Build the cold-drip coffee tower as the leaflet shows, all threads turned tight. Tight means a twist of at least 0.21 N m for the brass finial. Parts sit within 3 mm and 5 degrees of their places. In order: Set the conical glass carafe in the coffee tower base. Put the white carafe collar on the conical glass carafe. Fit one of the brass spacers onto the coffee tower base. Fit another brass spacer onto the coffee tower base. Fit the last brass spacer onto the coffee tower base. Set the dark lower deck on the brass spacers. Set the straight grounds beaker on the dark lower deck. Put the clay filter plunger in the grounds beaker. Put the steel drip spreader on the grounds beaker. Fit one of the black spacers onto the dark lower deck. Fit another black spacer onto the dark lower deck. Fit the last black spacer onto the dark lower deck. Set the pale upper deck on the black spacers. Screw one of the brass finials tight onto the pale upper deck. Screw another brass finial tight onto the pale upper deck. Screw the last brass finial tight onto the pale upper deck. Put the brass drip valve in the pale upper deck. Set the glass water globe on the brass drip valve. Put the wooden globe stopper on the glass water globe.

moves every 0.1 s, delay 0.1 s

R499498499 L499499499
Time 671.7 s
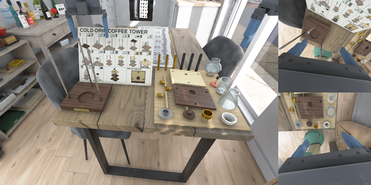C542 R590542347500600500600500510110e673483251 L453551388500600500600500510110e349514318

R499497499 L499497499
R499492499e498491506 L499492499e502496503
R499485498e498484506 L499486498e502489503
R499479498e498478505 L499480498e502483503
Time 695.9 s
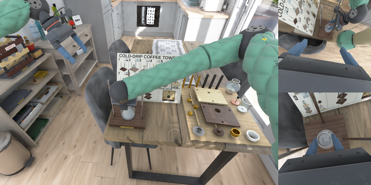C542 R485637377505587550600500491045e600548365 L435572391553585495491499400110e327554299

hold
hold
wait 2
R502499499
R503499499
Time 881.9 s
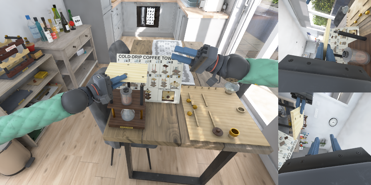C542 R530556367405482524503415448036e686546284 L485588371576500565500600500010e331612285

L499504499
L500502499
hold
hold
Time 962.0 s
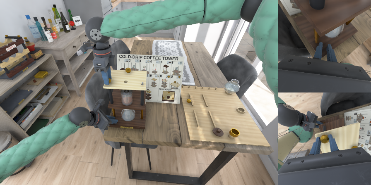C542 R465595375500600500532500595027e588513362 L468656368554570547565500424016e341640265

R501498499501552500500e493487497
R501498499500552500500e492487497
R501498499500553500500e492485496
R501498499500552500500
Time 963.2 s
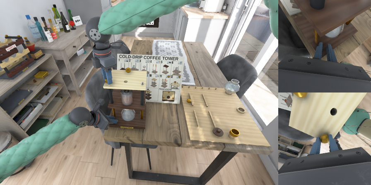C542 R465595375500600500552500415027e580491354 L468656368554570547565500424016e341640265

R501498499501531500500
hold
hold
R501498499500500500500
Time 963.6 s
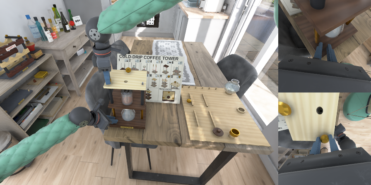C542 R465595375500600500518500402027e577485351 L468656368554570547565500424016e341640265

R501498499500500500515
hold
hold
hold
R502499499500496500500
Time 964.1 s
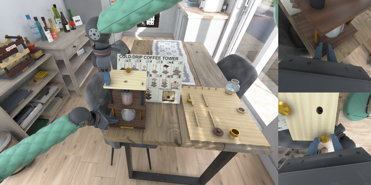C542 R465595375501600500518500402042e577485351 L468656368554570547565500424016e341640265

R502499499500478500500e503514508
R501499499500459500500
R501499500500449500500e509527514
R501499500500448500500
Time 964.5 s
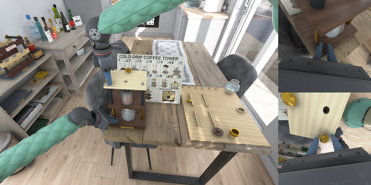C542 R465595375501600500548500412042e579489353 L468656368554570547565500424016e341640265

R501499499500447500500e506525512
R501499498500447500500
R501499499500447500500e504525511
R501499499500447499500
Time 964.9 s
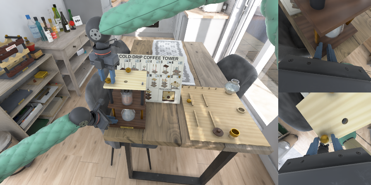C542 R465595375500600501598500481042e584500358 L468656368554570547565500424016e341640265

R501499499500448499500e503522509
R501499499500447500500
R501499499500447500500e503521508
R501499499500446500500
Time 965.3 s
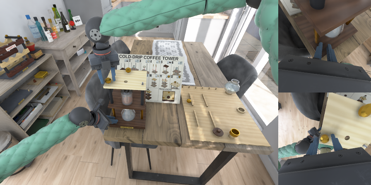C542 R465595375500600501588499547042e586507360 L468656368554570547565500424016e341640265

R501499499500448499500e500520507
R501500499500447499500e500519506
R501498500500447500500e500517505
R501499500500448500500
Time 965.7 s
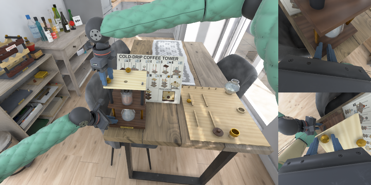C542 R465595375500600501519499598042e588515363 L468656368554570547565500424016e341640265

R501499499500447500500e500519506
R502499499500447499500
R501499499500448500500e500514504
R501499499500448500500
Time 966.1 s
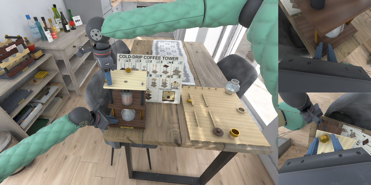C542 R465595375500600501443500582042e590521364 L468656368554570547565500424016e341640265

R501498499500447500500e499515504
R501499499500447500500
R501499499500447499500e498514504
R501499499500447499500
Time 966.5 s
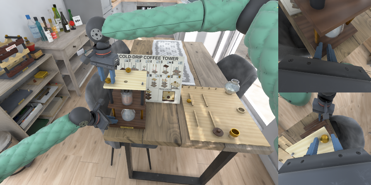C542 R465595375500600500401500517042e590527366 L468656368554570547565500424016e341640265

R501498499500448500500e498512503
R501499499500448500500
R501499499500447500500e498513503
R501500499500450500500
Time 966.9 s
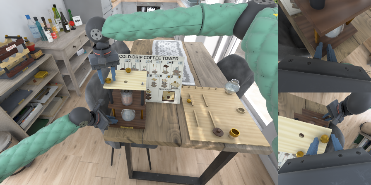C542 R465595375500600501413501452042e590530366 L468656368554570547565500424016e341640265

R501499499500468500500
hold
hold
R501499499500500500478
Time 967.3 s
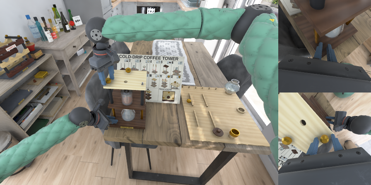C542 R465595375500600501445501417042e591533367 L468656368554570547565500424016e341640265

hold
hold
hold
hold
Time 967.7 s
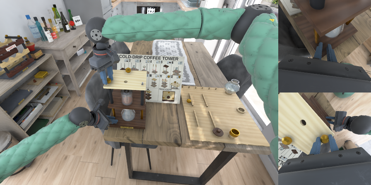C542 R465595375501600501445501416027e591533367 L468656368554570547565500424016e341640265

hold
R501498499500504500500
R501498499500522501504e497498500
R501498499500542501500
R501498499500551500500e497492499
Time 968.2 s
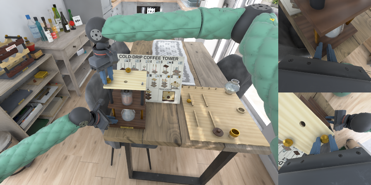C542 R465595375500600501428500431027e591531366 L468656368554570547565500424016e341640265

R501498499500553500500
R501498499500553500500e497491499
R501498499501552501500
R501498499501553501500e496492499
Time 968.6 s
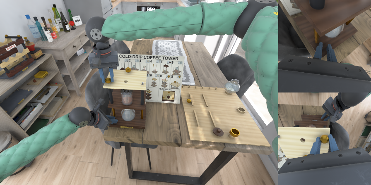C542 R465595375500600500400500492027e590527366 L468656368554570547565500424016e341640265

R501498499500553500500
R501498499500554500500e497489498
R501498499500553501500
R501498499500553501500e496490498
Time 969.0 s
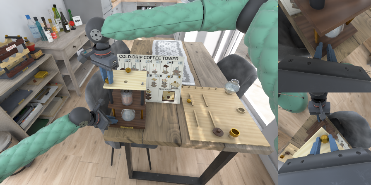C542 R465595375500600501431500572027e589521364 L468656368554570547565500424016e341640265

R501498499500553501500
R501498499500553500500e494489498
R501498499500552500500
R501498499501553500500e493489498
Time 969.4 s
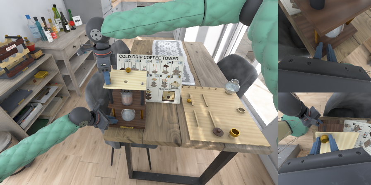C542 R465595375500600500492500600027e589517363 L468656368554570547565500424016e341640265

R501498499501552500500e494487497
R501498499500552501500
R501498499500553501500e494486496
R501498499500552500500
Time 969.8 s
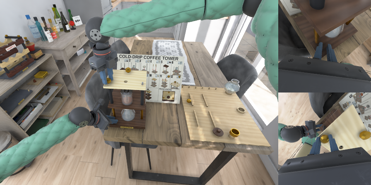C542 R465595375500600500566499575027e587511361 L468656368554570547565500424016e341640265

R501498499500552500500
R501498499501553500500e492486496
R501498499501553500500e490482494
R501498499500552500500
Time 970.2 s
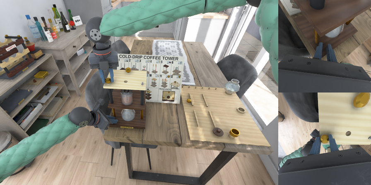C542 R465595375501600501600499496027e584501358 L468656368554570547565500424016e341640265

R501498499500552501500e490484494
R501498499501553501500
R501498499501554500500e487482493
R501498499500552500500e487482492
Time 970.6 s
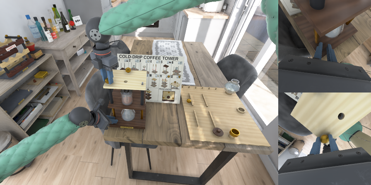C542 R465595375500600500575500434027e581494355 L468656368554570547565500424016e341640265

R501498499500548500500
R501498499500530500500
R501498499500511500500
hold
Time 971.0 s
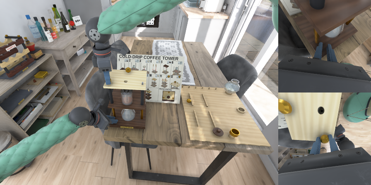C542 R465595375501600500518500402027e577486352 L468656368554570547565500424016e341640265

hold
R501498499500500500515
hold
hold
hold
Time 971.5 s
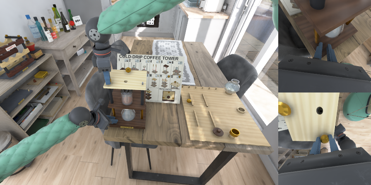C542 R465595375501600500518500402039e577486351 L468656368554570547565500424016e341640265

R501499499500496501500
R501499499500478500500e503513508
R502499499500458500500
R502499500500448500500e508526513
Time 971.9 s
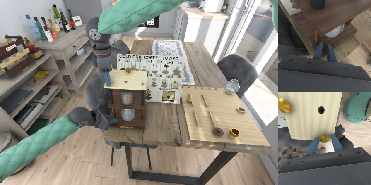C542 R465595375501600500539500408042e580490354 L468656368554570547565500424016e341640265

R501500499500447500500
R501499499500447500500e505525512
R501499499500447500500
R501498499500447500500e504524510
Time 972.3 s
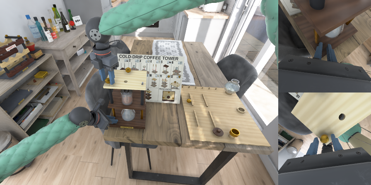C542 R465595375500600500589500454042e583497357 L468656368554570547565500424016e341640265

R501499499500447499500
R501499499500447499500e502522509
R501499499500447500500
R501499499500447500500e503520507
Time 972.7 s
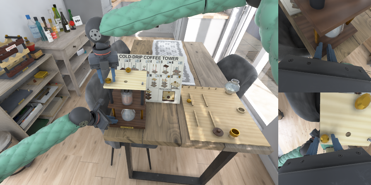C542 R465595375501600501595499531042e586506360 L468656368554570547565500424016e341640265

R501500499500447500500
R501498499500446500500e501518506
R501499499500447500500
R501498500500447499500e500518506
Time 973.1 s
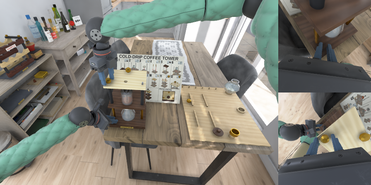C542 R465595375500600501544499590042e588513362 L468656368554570547565500424016e341640265

R501500499500447499500
R501499499500447500500e500517505
R501500499500447500500
R501498499500447500500e500515504
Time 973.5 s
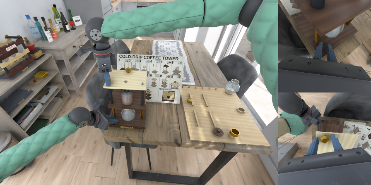C542 R465595375500600501467500595042e589519364 L468656368554570547565500424016e341640265

R501499499500447500500
R501499499500446500500e499515504
R501499499500447500500
R501498499500447500500e498512503
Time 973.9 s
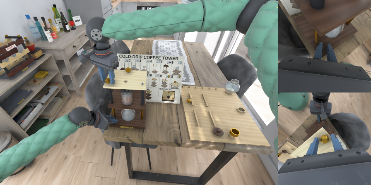C542 R465595375500600500410500543042e590525365 L468656368554570547565500424016e341640265

R501499499500447500500
R501499499500447500500e499512503
R501499499500447499500
R501499499500447500500
